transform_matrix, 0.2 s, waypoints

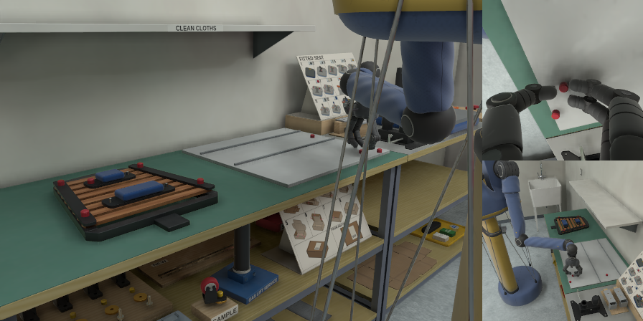R 163 -835 793, 0 0 -100, 64 -77 0, 18, tips 0 -21 158, 15 20 160, -15 20 160. Base. Camera 82 763 1199, 30 -91 -28, -95 -32 0
matrix: 0.766 0.642 0.002 0.163 0.642 -0.766 0.003 -0.835 0.003 -0.001 -1.000 0.793; gripper: 0.018; thumb: 0.000 -0.021 0.158; index: 0.015 0.020 0.160; middle: -0.015 0.020 0.160
base: 0.000 0.000 0.000

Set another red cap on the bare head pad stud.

matrix: 0.767 0.642 0.000 0.162 0.642 -0.767 0.000 -0.835 0.000 0.000 -1.000 0.782
